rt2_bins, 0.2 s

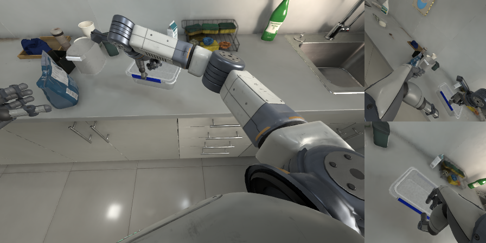R 581 -75 934, -3 2 -100, 79 -61 -3, 15, tips 17 26 106, 17 68 108, 7 43 74, -10 41 66, -21 39 60. L 417 201 1077, 49 -82 -31, -84 -54 10, 96, tips 15 12 123, 21 -106 124, 4 -106 125, -13 -107 122, -28 -104 102. Camera 104 -26 1306, 49 -20 -85, -38 -93 0

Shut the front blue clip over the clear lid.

0 128 128 126 126 126 128 215 128 128 128 128 128 128 128 128 128 128 128 128 128 128 128 128 128 128 128 128 128 0 128 128 128 128 128 128 128 128 128 128 128 128 128 128 128
